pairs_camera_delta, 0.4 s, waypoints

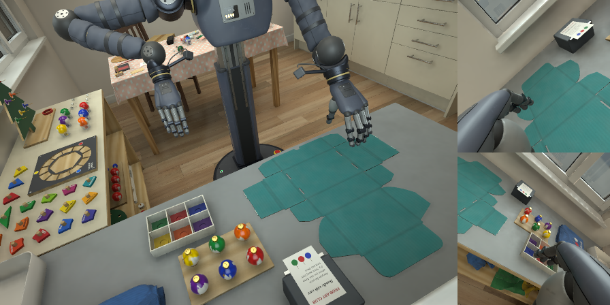R -152 -100 833, 17 74 65, 28 59 -75, 96, tips 15 -12 123, 21 106 124, 4 106 125, -13 107 122, -28 104 102. L 322 -62 734, 17 74 65, -28 -59 75, 96, tips 15 12 123, 21 -106 124, 4 -106 125, -13 -107 122, -28 -104 102. Base. Camera 1410, -17 -74 -65

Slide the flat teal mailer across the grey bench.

R: position x=-2 y=+0 z=+1 rotation rx=+0.0 ry=+0.0 rz=+0.0 | L: position x=-1 y=+0 z=+0 rotation rx=+0.0 ry=+0.1 rz=-0.1 | base forward=-5 left=+0 turn_left=+4.4
